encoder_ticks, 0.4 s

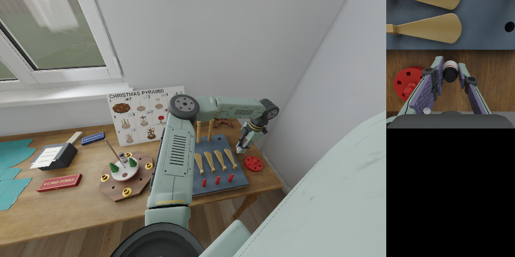R joints 30 103 103 84 76 91 3, 437 -502 52, 8 19 -98, 91 -41 0, 25. Torso joints 603. Base. Head -35 43. Camera 224 -47 598, 60 -42 -68, -57 -82 0
2389,3218,3219,3007,2914,3080,2082,25,603,0,0,2048,1654,2537

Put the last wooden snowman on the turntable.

2263,3285,3159,3131,2869,3107,2082,20,603,0,0,2048,1654,2537
